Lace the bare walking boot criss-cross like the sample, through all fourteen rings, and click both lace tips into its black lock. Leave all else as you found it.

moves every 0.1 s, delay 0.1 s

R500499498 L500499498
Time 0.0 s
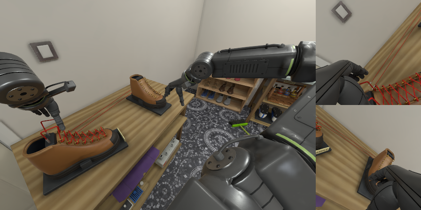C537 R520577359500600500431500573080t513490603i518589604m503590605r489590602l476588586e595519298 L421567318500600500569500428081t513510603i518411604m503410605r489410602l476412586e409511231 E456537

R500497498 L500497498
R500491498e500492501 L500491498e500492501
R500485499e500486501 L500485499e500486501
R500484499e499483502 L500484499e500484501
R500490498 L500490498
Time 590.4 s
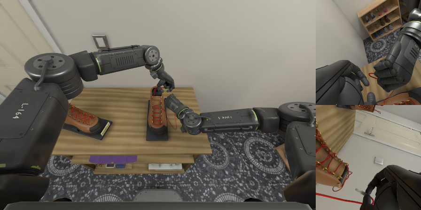C550 R521612353519538590407477530000t514531590i516545591m505538554r492535548l482534544e601570290 L510603356486598487405482473006t514474591i515447591m506464562r492466555l482468550e438546311 E500550

R502504505492505516500e500507497 L478510501518487503500
R502504505491506516500 L478511501518487504500
R502504505491506516500 L478512502517487504500
R503504505491506517500 L478512502517487503500
R503504506492506516500 L479512502517487502500
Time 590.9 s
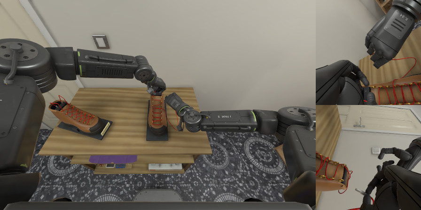C550 R521615356515555582419459541000t514531590i516545591m505538554r492535548l482534544e602573289 L500608358480597511414489450006t514474591i515447591m506464562r492466555l482468550e428537308 E500550

R503504506492506516500 L483512500517487500500
R502504505492505516500 L488511500516488496500
R503505505492505516500 L493512499514489491500
R502506506492505516500e500505498 L498512499512490487500
R502507506492506516500 L501513498511491483500
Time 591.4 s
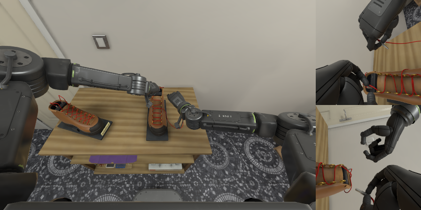C550 R523618358506567574435447554000t514531590i516545591m505538554r492535548l482534544e602577287 L494614359482594530425507434006t514474591i515447591m506464562r492466555l482468550e421540306 E500550

R501509506491506516500 L502513498511492482500
R501512506491506516500t502504499 L502513498512492481500
R501514506492506517500 L503514498512492481500
R500517506492506517500 L504514497511492481500e490547488
R500518506492505516500 L504514497511492481500e495544488
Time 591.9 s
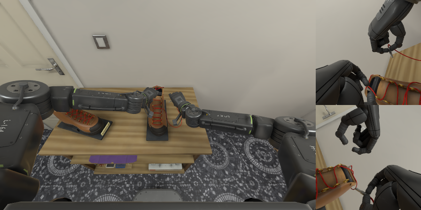C550 R523624361494577564455440567000t516531590i516545591m505538554r492535548l482534544e602581285 L496620359503590544441537428006t514474591i515447591m506464562r492466555l482468550e413560303 E500550

R500519507492505516500 L503514498511492481500
R500520507492505516500 L503515498512492481500
R499521507491506516500 L504515497512492482500
R499520507491506516500e490513499 L504515497512492482500
R499520506492506516500e490513499 L505515497511492481500
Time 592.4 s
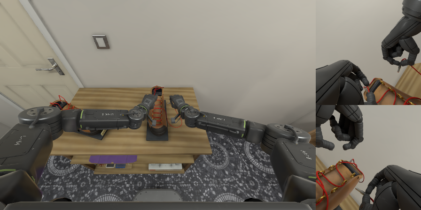C550 R522633365478581555477441578000t516531590i516545591m505538554r492535548l482534544e599588284 L498626359521577560465563431006t514474591i515447591m506464562r492466555l482468550e412579297 E500550

R499520506492505515500 L505515498511492481500
R497519506493505514500 L505516499510493483500
R496516506494504512500 L506516501509494485500
R493514505495503509500 L506517505507495489500
R492511505497503507500 L507517508505497493500e522514500
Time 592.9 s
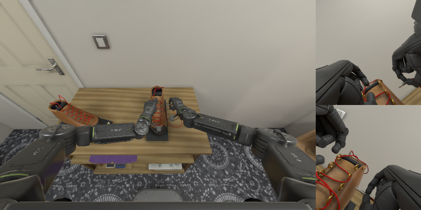C550 R521642368464580548495447585000t516531590i516545591m505538554r492535548l482534544e594594283 L501633360532561573491578439006t514474591i515447591m506464562r492466555l482468550e417595290 E500550

R490508504498502504500 L507516511
R491506503499501502500 L507513511
R492503502 L506510509
R494501501 L503506505
L502503502
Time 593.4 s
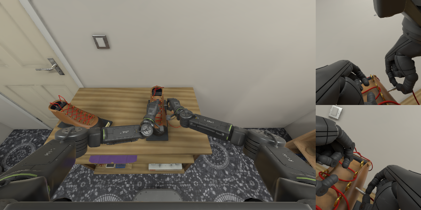C550 R517645370461580546499450586000t516531590i516545591m505538554r492535548l482534544e589597283 L504639364534557575495581441006t514474591i515447591m506464562r492466555l482468550e426600290 E500550

hold
Rt499504498
hold
hold
hold
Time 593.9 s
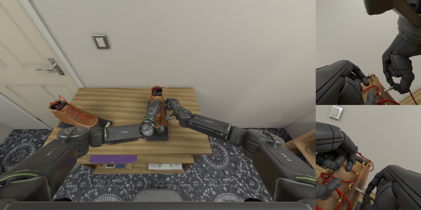C550 R516645370461580546499450586000t515532590i516545592m505538554r492535548l482534544e588598284 L504640365533557575495581441006t514474591i515447591m506464562r492466555l482468550e427600290 E500550

hold
L500499499
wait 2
R498500499500500501500 L501500500500499500500
R497501499500500503500 L501502501500498501500
R495501499500500504500 L502503502500496501500
R494501498500499504500 L502504503500495502500
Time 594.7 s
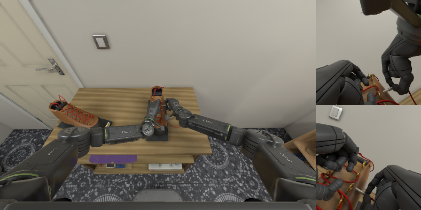C550 R516645370460579546500450586000t515532590i516545592m505538554r492535548l482534544e588598284 L505640365532557575496581441006t514474591i515447591m506464562r492466555l482468550e428601290 E500550

R492499498 L502505504501495502500
R491498497 L502505504501496502500
R490497497 L502504504500496502500
R490497497 L501504503500496502500
R492498497 L501503502500496502500
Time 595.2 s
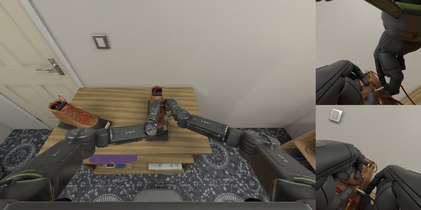C550 R512645369457578546501450586000t515532590i516545592m505538554r492535548l482534544e586600283 L506642367526558578497581441006t514474591i515447591m506464562r492466555l482468550e433602290 E500550

R495498498 L501502501
hold
L500500500
hold
hold
hold
